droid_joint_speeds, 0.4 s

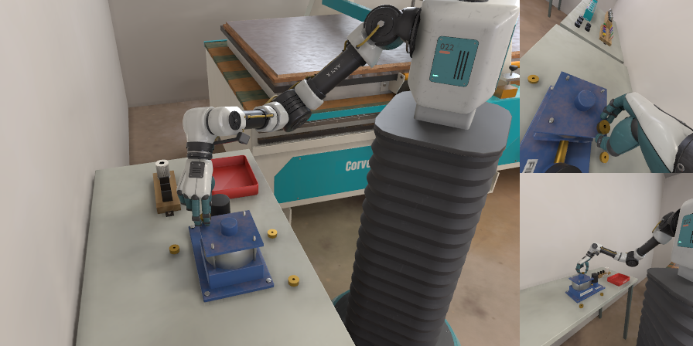R joints 20 39 89 55 -76 -26, 513 -419 144, 0 0 -100, 90 44 0, 28, tips 16 25 124, 24 68 125, 6 68 125, -10 42 56, -22 41 51. Torso joints 457. Base. Camera 1114 103 754, -72 -44 -53, -52 86 -1

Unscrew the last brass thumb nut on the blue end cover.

[-0.13, -0.49, 0.29, -1.65, -0.12, 1.92, 0.70, -0.003, 0.001, 0.000, 0.000, 0.000, 0.000, 0.000, 0.000, 0.000, 0.000, -0.002, 0.013, 0.000, -0.004, 0.012, 0.000, 0.000, 0.000, 0.000]
